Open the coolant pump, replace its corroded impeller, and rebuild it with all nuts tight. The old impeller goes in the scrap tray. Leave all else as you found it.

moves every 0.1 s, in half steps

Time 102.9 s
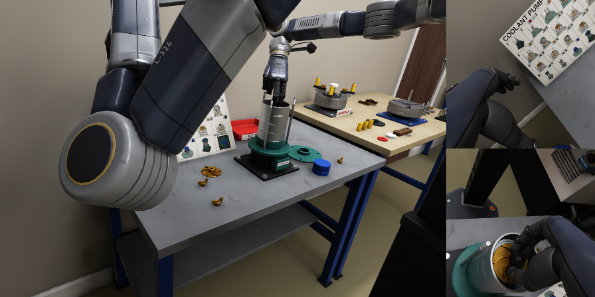C525 R546561481500600500483500401022t515528624i525565625m506566625r490543556l478542551e604494461 L456537401500600500541500409096t515512623i521394624m504394625r487393622l472396602e474536319

R504498498500552500500t500495500i500505500m500505500r500499501l500500501e553504502
R504500498500592500500i499503500m500503500r500498504l501498503
R506500499498608501500t500497500m500501500r500499503l500499503e620518483
R505496497499610503500m500499500r500499506l500498505
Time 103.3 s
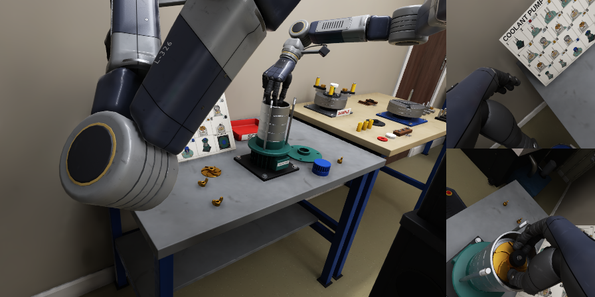C525 R546561481501600500426501433030t515524624i524569625m506570625r490542559l478541554e622497460 L456537401500600500541500409096t515512623i521394624m504394625r487393622l472396602e474536319

R504496495498608501500l500499503e604502471
R500498496499602503500t500501500l500500503e584482475
R498498496501586502500r500500502l501500502e554448490
R498498496500568500500r500500502e521418505
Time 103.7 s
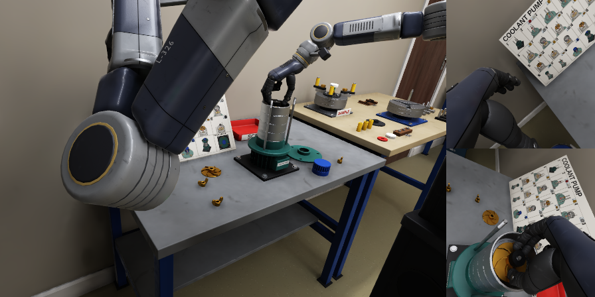C525 R546561481501600500400501497029t515525624i524569625m506569625r490541564l478540558e640492456 L456537401500600500541500409096t515512623i521394624m504394625r487393622l472396602e474536319

R501500497500560500500r500500502e494394514
R501500497501554502500l500500501
R502498495501544502500r500499501e464410509
R500496496500536500500
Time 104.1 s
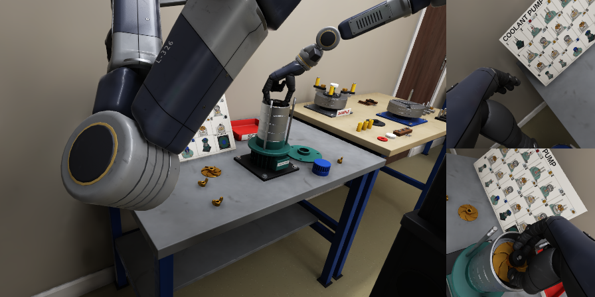C525 R546561480501600500406500533029t515525624i524569625m506569625r490540566l478540559e636470458 L456537401500600500541500409096t515512623i521394624m504394625r487393622l472396602e474536319

R501498497498532501500
R500500496498532501500
R500500496500532500500
R501498497500532500500
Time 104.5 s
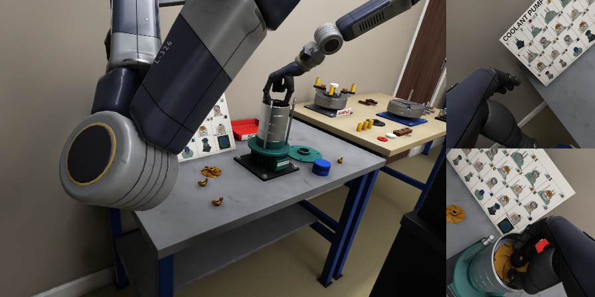C525 R546561480501600500414501552029t515525624i524569625m506569625r490540566l478540559e632464459 L456537401500600500541500409096t515512623i521394624m504394625r487393622l472396602e474536319

R502500499500548500500e521560502
R502500499500574500500e499576507
R500498500500596500500e470568516
R497496499502606499500
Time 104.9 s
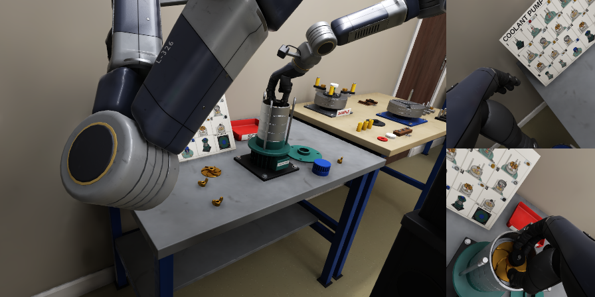C525 R546561480500600499461501592029t515525624i524569625m506569625r490540566l478540559e632478460 L456536401500600500541500409096t515512623i521394624m504394625r487393622l472396602e474536319

R496498497502610499500e413554518
R499500498502610499500e401544513
R501500497499610498500
R502500499499610498500e402542497
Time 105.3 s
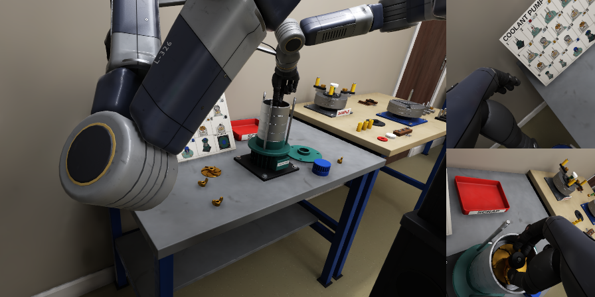C525 R546561480499600500542501591029t515525624i524569625m506569625r490540566l478540559e613489463 L456537401500600500541500409096t515512623i521394624m504394625r487393622l472396602e474536319

R504502498498594496500
R503500496498550496500
R502500495499514498500
hold
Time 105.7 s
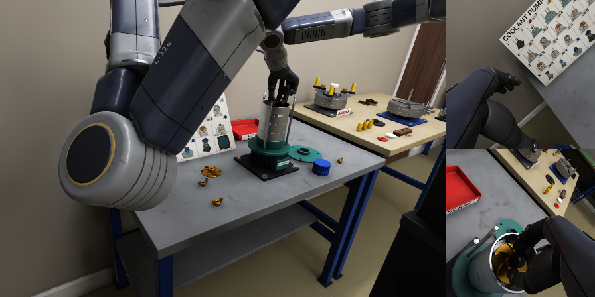C525 R546561480500600500569500573029t515525624i524569625m506569625r490540566l478540559e603493462 L456537401500600500541500409096t515512623i521394624m504394625r487393622l472396602e474536319

R504500498
hold
hold
R503500501
R503500501
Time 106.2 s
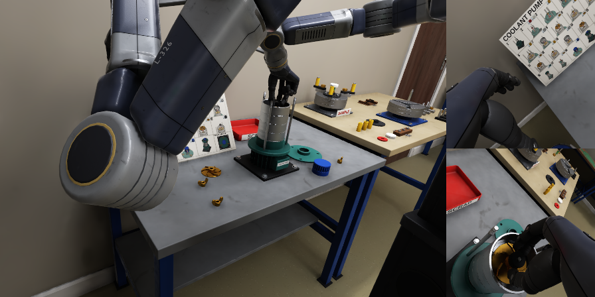C525 R546561480500600500569500573029t515525624i524569625m506569625r490540566l478540559e603493462 L456537401500600500541500409096t515512623i521394624m504394625r487393622l472396602e474536319

hold
hold
R502498499t500504500i500495500m500495500
R502498499500498500500
R502498499500496500500t500504500i500494500m500495500
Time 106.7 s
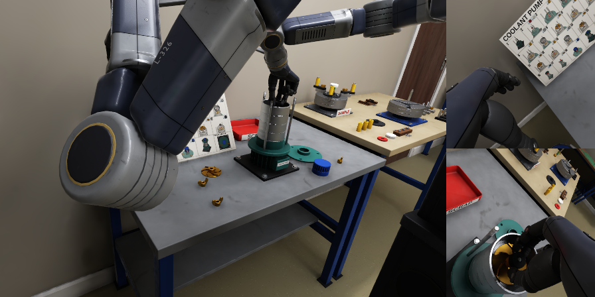C525 R546561480500600500568500573023t515527624i524565626m506565625r490540566l478540559e603493462 L456537401500600500541500409096t515512623i521394624m504394625r487393622l472396602e474536319

R502498499501488502500i500499499m500499499
R502498499501452502500t501512497i499495498m500495498r500500498l501500499e537480506
R503498496500414500500t502520493i498491497m500491496r500500497l501500497
R504498495500396500500t502522492i498490497m500490496r500500497e585462503
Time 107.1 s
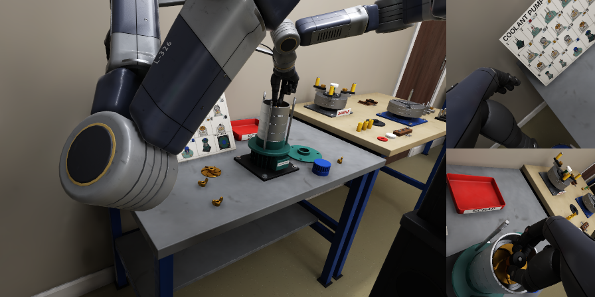C525 R545561480500600500529500596018t516530624i524563625m506564625r490540564l479540557e610490463 L456537401500600500541500409096t515512623i521394624m504394625r487393622l472396602e474536319

R505498497500392500500t501524491i498489496m500489495r500500497l500500498e593456497
R504498500500392500500t501526489i498487495m499487494r500500497l500500498e594454490
R504498500499394503500t501528488i498486495m499486494r500500497l500500498e588452484
R506498499499398503500r500500497l501501498
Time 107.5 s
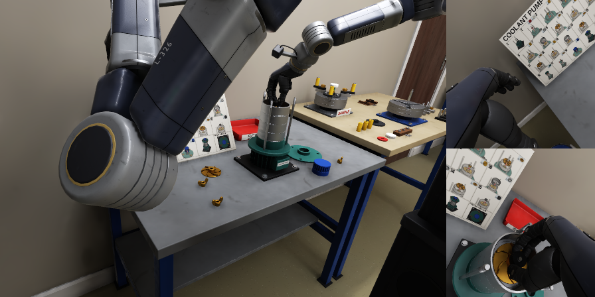C525 R546561480500600499459501591017t517531623i523563624m505563624r490540560l479540555e630480461 L456537401500600500541500409096t515512623i521394624m504394625r487393622l472396602e474537319

R505500497500402500500r500501497l500501498e536432486
R504498500501424502500
R504498500499452503500t500527489r500501498l500501498
R504498500498466501500
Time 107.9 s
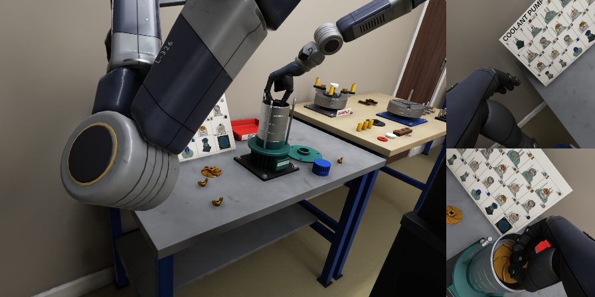C525 R546561480500600499415500552017t517532623i524563625m505563625r490541557l479541552e633466459 L456537401500600500541500409096t515512623i521394624m504394625r487393622l472396602e474536319

R504498500500470500500e479466499
R504498503502470499500t499527489m500486493r499501499e502500499
R504498503500470500500
R504498503500470500500
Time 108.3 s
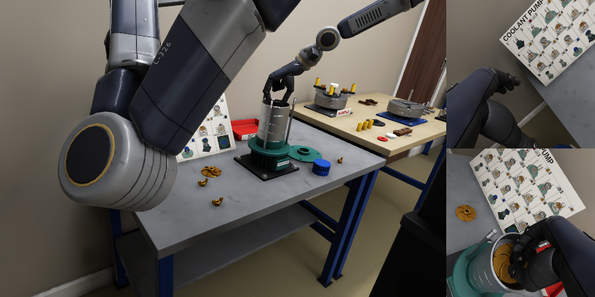C525 R546561480501600500406501534017t517531623i524563625m505563624r490542556l479542551e633465458 L456537401500600500541500409096t515512623i521394624m504394625r487393622l472396602e474537319

R504498503500460500500r500502499l500500499e552608491
R504498503500446500500e544630484
R504498503499438503500e516626483
R502498504498430501500e480598492
